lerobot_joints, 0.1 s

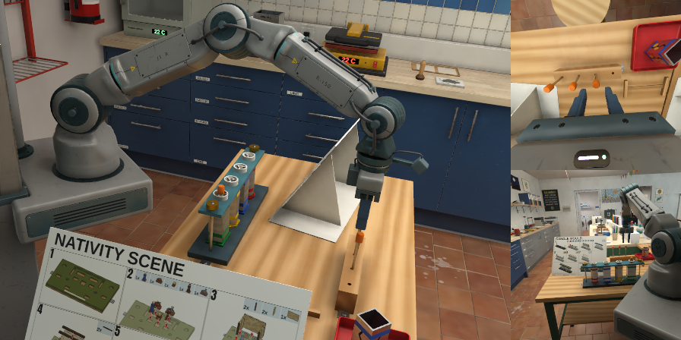R joints 38 55 -28 64 25 67 -15, 464 -516 188, 1 0 -100, -77 -64 -1, 34. Torso joints 575. Base. Camera -243 -1072 714, 54 71 -45, 82 -57 8
{"j1.pos": 37.9, "j2.pos": 54.9, "j3.pos": -28.3, "j4.pos": 63.8, "j5.pos": 25.3, "j6.pos": 66.8, "j7.pos": -15.2, "grip.pos": 31, "t1.pos": 574.8, "forward.pos": 0.0, "left.pos": 0.0, "turn_left.pos": 0.0}

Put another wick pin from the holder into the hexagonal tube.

{"j1.pos": 38.4, "j2.pos": 56.8, "j3.pos": -27.6, "j4.pos": 64.1, "j5.pos": 25.8, "j6.pos": 64.5, "j7.pos": -15.6, "grip.pos": 31, "t1.pos": 574.8, "forward.pos": 0.0, "left.pos": 0.0, "turn_left.pos": 0.0}
